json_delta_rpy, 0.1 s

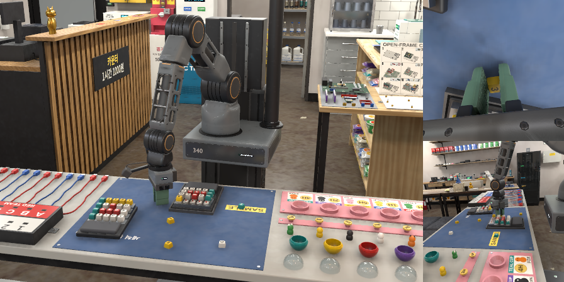R 434 -87 13, 0 0 -100, -81 -59 0, 17. Base. Camera 1699 435 651, -91 -26 -31, -28 96 0

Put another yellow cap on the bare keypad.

{"arm": {"position": {"x": 0.9, "y": 2.3, "z": 13.5}, "rotation": {"roll": 0.0, "pitch": 0.0, "yaw": 3.3}, "grip": 0.14}}
